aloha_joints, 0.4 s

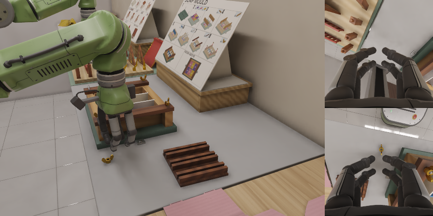R joints 0 -12 31 86 130 134 29, 439 -198 59, 0 0 -100, -20 98 0, 16, tips 18 -16 147, 18 16 146, -18 16 147, -18 -16 146. L joints 18 -16 65 58 128 137 -131, 469 321 135, 0 0 -100, 48 -88 0, 12, tips 18 14 147, 18 -14 147, -18 -14 147, -18 14 147. Torso joints 790. Base. Camera 351 -714 407, 33 83 -45, 93 -37 -1
[0.306, -0.275, 1.129, 1.020, 2.233, 2.392, -2.280, 0.10, 0.018, 0.014, 0.147, 0.018, -0.014, 0.147, -0.018, -0.014, 0.147, -0.018, 0.014, 0.147, 0.003, -0.208, 0.543, 1.506, 2.276, 2.336, 0.498, 0.13, 0.018, -0.016, 0.147, 0.018, 0.016, 0.146, -0.018, 0.016, 0.147, -0.018, -0.016, 0.146, 0.790, 0.000, 0.000, 0.000]

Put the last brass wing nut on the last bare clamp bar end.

[0.306, -0.274, 1.129, 1.020, 2.233, 2.392, -2.280, 0.10, 0.018, 0.014, 0.147, 0.018, -0.014, 0.147, -0.018, -0.015, 0.147, -0.018, 0.014, 0.147, -0.009, -0.203, 0.525, 1.508, 2.291, 2.310, 0.526, 0.12, 0.018, -0.015, 0.147, 0.018, 0.016, 0.146, -0.018, 0.016, 0.147, -0.018, -0.016, 0.146, 0.790, 0.000, 0.000, 0.000]
